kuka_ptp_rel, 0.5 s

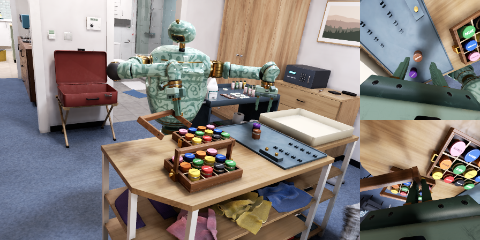R joints 100 35 -81 105 111 -103 50, 535 -109 194, 31 14 -94, -77 62 -16, 9. L joints 102 67 -79 102 140 -129 55, 471 379 203, 0 1 -100, -45 -89 -1, 52. Torso joints 296. Base. Camera 1723 -439 617, -90 26 -35, 24 97 10

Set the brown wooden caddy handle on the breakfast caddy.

R: PTP_REL {A1 0.64, A2 -2.77, A3 1.04, A4 -2.35, A5 10.04, A6 -10.09, A7 -29.93}
R: GRIP(0.0)
L: PTP_REL {A1 -0.02, A2 0.03, A3 0.01, A4 0.00, A5 -0.02, A6 0.02, A7 -0.05}
